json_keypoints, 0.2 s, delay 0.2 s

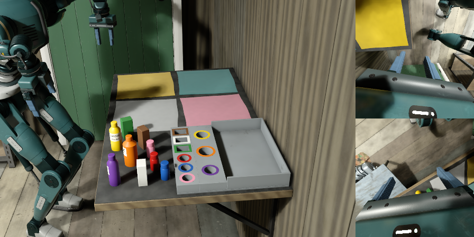R 359 -410 992, 3 23 -97, -1 97 23, 110. L 350 160 995, 1 0 -100, -100 -1 -1, 49. Base. Camera 1077 -1486 1608, -21 84 -50, 97 22 -3
{"right": {"points": [355.1, -437.1, 1108.9, 360.0, -473.1, 977.3, 358.1, -346.5, 1006.8]}, "left": {"points": [349.6, 160.1, 1115.1, 316.0, 159.4, 994.9, 385.0, 160.1, 995.4]}, "base": [0.0, 0.0, 0.000]}

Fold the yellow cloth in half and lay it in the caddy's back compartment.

{"right": {"points": [369.4, -401.2, 1072.4, 383.1, -409.8, 936.9, 361.6, -293.0, 989.7]}, "left": {"points": [349.7, 160.0, 1115.3, 316.1, 159.3, 995.0, 385.1, 160.0, 995.5]}}
